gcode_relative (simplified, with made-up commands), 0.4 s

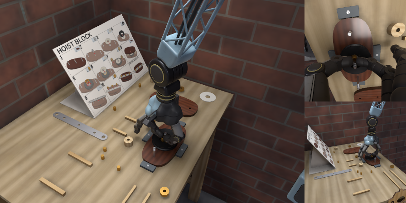R 569 200 45, 1 0 -100, 99 12 1, 4, tips 0 -17 158, 30 95 176, 0 11 160, -30 95 176. Camera 160 645 688, 56 -54 -63, -68 -73 2

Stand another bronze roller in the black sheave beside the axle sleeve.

G91 G1 X0.0 Y0.0 Z-5.0 A0.0 B0.0 C0.0 S0.5
